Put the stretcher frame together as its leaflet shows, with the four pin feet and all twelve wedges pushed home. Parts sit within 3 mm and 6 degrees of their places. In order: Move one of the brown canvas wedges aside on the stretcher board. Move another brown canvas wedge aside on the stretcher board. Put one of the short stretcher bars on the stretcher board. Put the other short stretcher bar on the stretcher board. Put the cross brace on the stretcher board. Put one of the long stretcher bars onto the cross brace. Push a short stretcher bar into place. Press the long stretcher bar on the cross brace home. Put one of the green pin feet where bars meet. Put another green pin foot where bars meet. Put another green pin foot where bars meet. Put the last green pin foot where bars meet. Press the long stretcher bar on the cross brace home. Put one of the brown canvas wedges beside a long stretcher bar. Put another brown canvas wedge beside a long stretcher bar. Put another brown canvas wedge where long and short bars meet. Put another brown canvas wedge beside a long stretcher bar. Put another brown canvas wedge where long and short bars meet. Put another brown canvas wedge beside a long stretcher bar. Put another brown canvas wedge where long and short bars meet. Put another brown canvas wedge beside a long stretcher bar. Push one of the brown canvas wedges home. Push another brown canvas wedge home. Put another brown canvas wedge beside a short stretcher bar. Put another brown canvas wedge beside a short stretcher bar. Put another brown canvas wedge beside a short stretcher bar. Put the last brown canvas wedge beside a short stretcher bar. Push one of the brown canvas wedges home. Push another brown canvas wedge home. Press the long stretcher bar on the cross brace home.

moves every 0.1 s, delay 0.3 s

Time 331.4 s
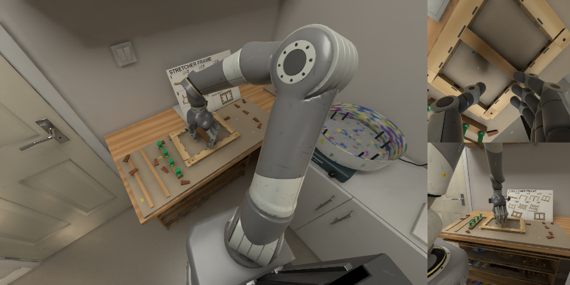C551 R485655378505600499598495479054t500461675i530538678m500538678r470538678e542537315

R461505498500469500500e487514522
R473505499500479500500
R484504499500488501500
R493502500
hold
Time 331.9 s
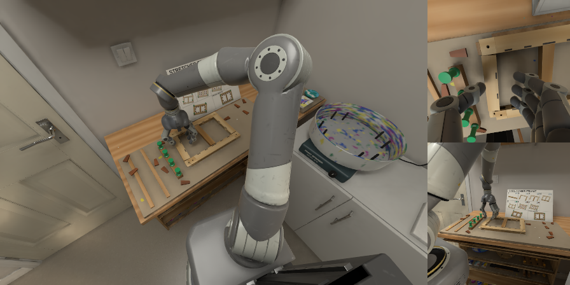C551 R461657377505600502589495545054t500461675i530538678m500538678r470538678e535544329

R500500500
R500500500500500500500
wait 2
R500504499
R500509499
R500514499
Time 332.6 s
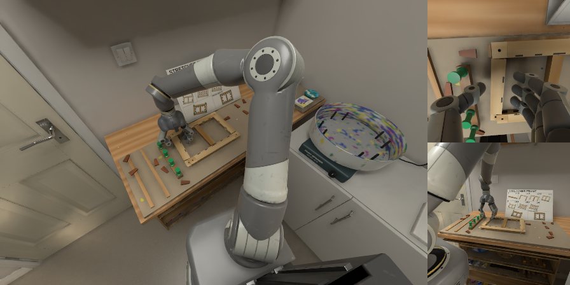C551 R458658377504600502586496551054t500461675i530538678m500538678r470538678e533546332

R500517499
R500513500
R500507500
hold
hold
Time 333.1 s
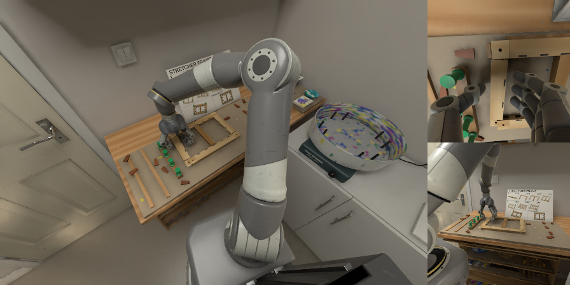C551 R458664377504600502586496551054t500461675i530538678m500538678r470538678e532549335

hold
Rt500507500i500492500m500492500r500492500
Rt500511500i500488500m500488500r500488500
Rt500511500i500488500m500488500r500488500
Rt500511500i500489500m500489500r500489500
Rt500504500i500495500m500495500r500495500
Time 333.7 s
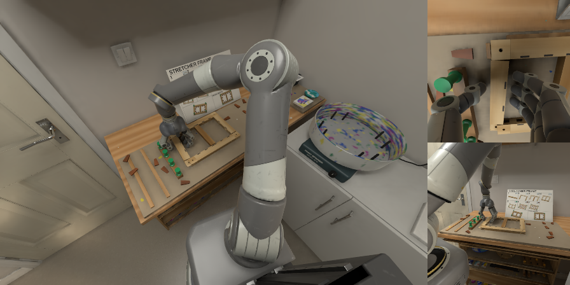C551 R457665377504600502586496551047t500463675i530534678m500534678r470534678e532549335

Ri500499499m500498499r500498499
Rt500512496i500495498m500494498r500494498
Rt500521492i500490496m500490496r500490496
Rt500523491i500488496m500488496r500488496
Rt500523491i500487496m500487496r500487496
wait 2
R501500501500499500500
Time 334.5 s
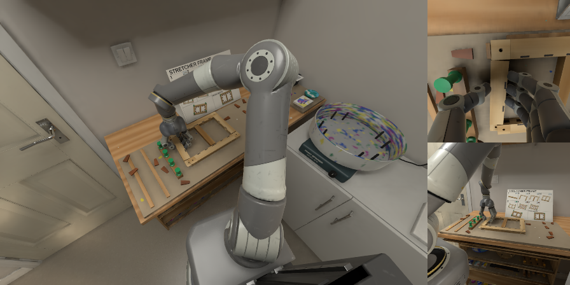C551 R457665377504600502586496551028t500473675i530524678m500524678r470524678e532549335

R502500501500498500500
R502500502500496500500
R502499502500495500500
R502500503500495500500
R502500503500495500500
R500500503
R499500503e502503503
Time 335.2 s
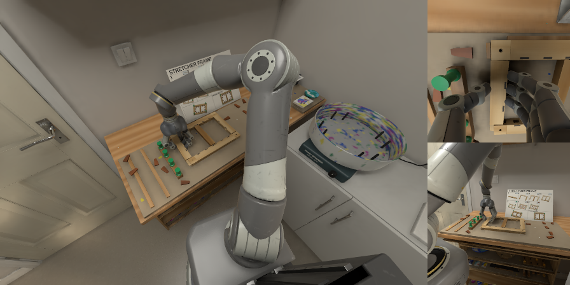C551 R458665377504600502583496556028t500473675i530524678m500524678r470524678e532549335

hold
hold
R500500500500500500500
hold
hold
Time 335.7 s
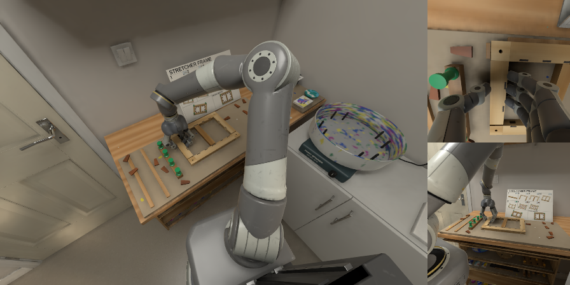C551 R459665378504600502580496560028t500473675i530524678m500524678r470524678e533550336

hold
R500500500
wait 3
Rt500522492i500489497r500488496
Rt500511497i500494499m500494499r500494499
Rt500499500i500501500m500501500r500501500
Rt500498500i500501500m500501500r500502500
Rt500497500i500503500m500503500r500503500
Rt500497500i500504500m500504500r500503500
Rt500494500i500506500m500507500r500506500
Rt500493500i500505500
Rt500493500r500504500
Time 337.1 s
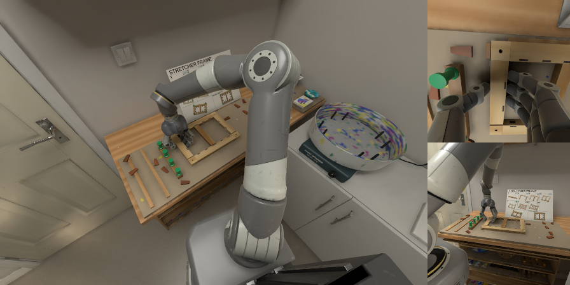C551 R459665378504600502580496560034t500470675i530527678m500527678r470527678e533550336

Ri500502500
Rt500496501
R499499501
R499496502
R501490500t500502500
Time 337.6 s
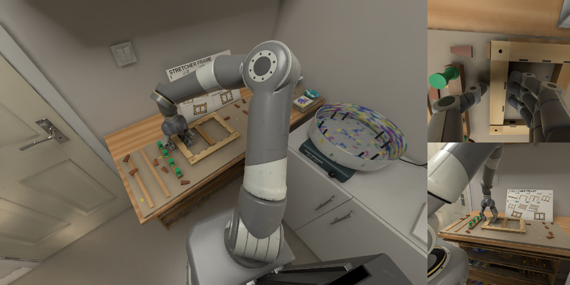C551 R459665378504600502580496559047t500463675i530532678m500533678r470533678e533550336

R506484497t500501500i500499500m500499500r500499500
R516483491t500506500i500496500m500496500r500496500
R528486486500500501500
R539492480t500506500i500497500m500497500e527481468
R546497476499500501500t500503500r500498500e522478459
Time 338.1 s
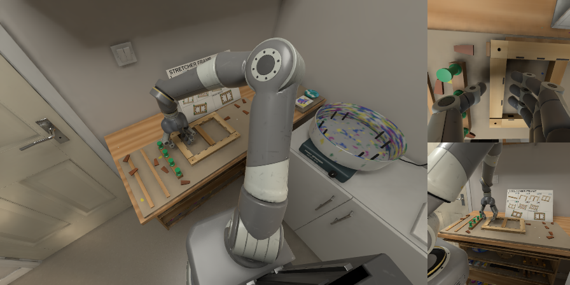C551 R461660378504600502580496559048t500462676i530532678m500533678r470532678e534548333

R548500474t500506498i500496499m500496499r500496499e507473447
R547500474499499501500t500502500i500499500m500499500r500499500e493471440
R545500475r500501500e482475441
R543501478m500501500e472481446
R538504480499501500500i500501500r500501500e468487455
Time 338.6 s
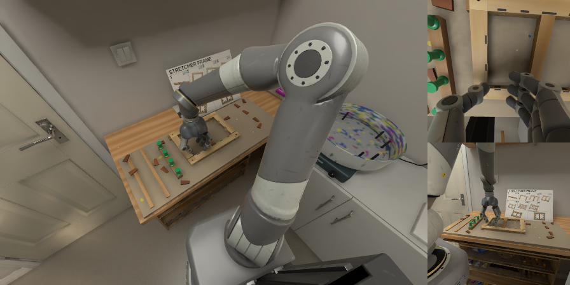C551 R483657365501600502580498560035t500470675i530527678m500527678r470527678e543535312

R530509484499501501500e478494473
R522512489e494499492
R512513494499500500500e506501505
R504510497e510502510
R500506499e507502507
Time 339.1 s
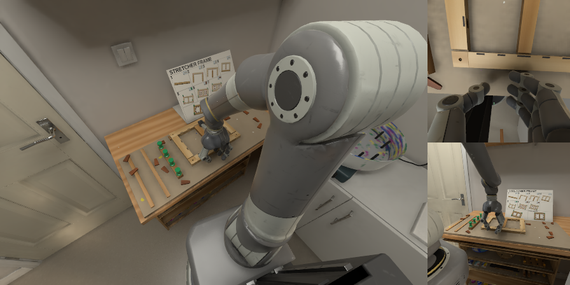C551 R504661355499600501580500560036t500469676i530528678m500528678r470528678e531526285

R500502500e503501504
R499501502e503501505
R497501504e506502508
R496502506e508503511
R495502507e507504512
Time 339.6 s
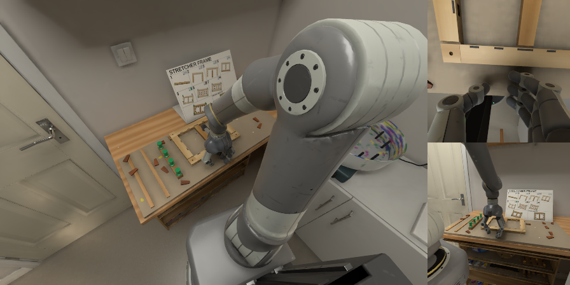C551 R505664354500600501580500560036t500469676i530528678m500528678r470528678e534527289

R495501507
R496500505
R497499503
R498499503
hold
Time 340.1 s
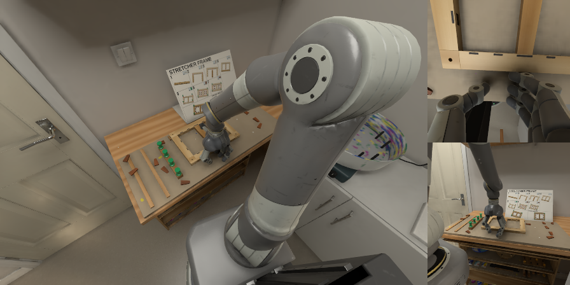C551 R503665357500600500580500560036t500469676i530528678m500528678r470528678e537528293

hold
R500500501
R501499499
R501497499
R500493500500499500500
R500484500
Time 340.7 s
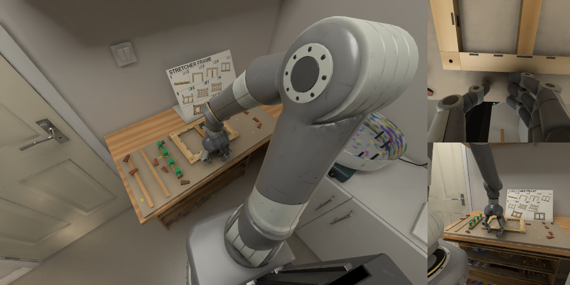C551 R503665357500600500581500559036t500469676i530529678m500528678r470528678e538528294

R500474500i500500501
R498467500
R493466501i500499500
R480473504i500500499
R469482506500500499500
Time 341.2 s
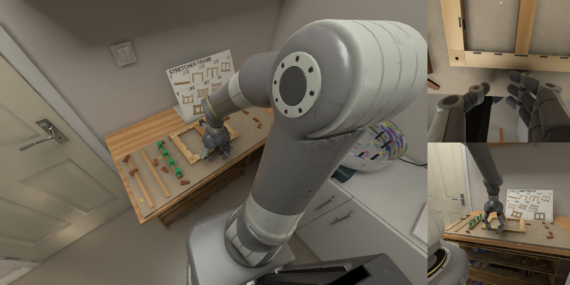C551 R503658357500600501580500560036t500469676i530529678m500528678r470528678e530526285

R465491508
R463497509
R463500509500500500500
R461500509
R458500509501500499500
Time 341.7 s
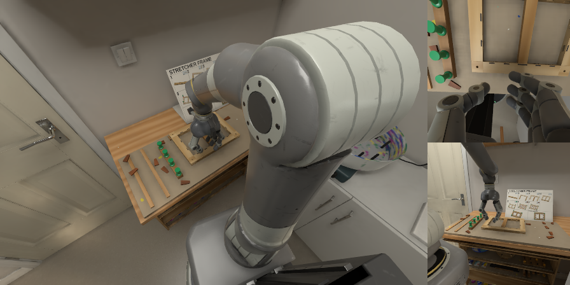C551 R489645360501600501580498560036t500469676i530529678m500528678r470528678e530526287

R457500510
R455500511501500500500
R452500511501500500500
R450502511502500499500
R450504511e475520535
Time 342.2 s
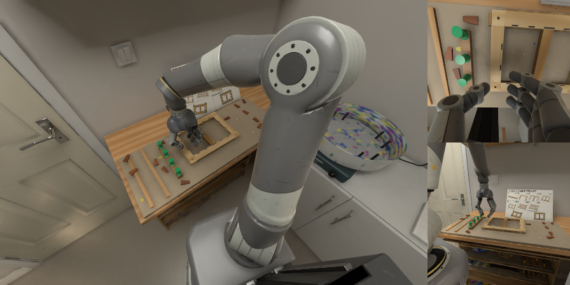C551 R467645365503600502580497560036t500469676i530529678m500528678r470528678e532533310

R456508509e476520531
R465512508501500500500e478518524
R477512505
R487509503
R495504502
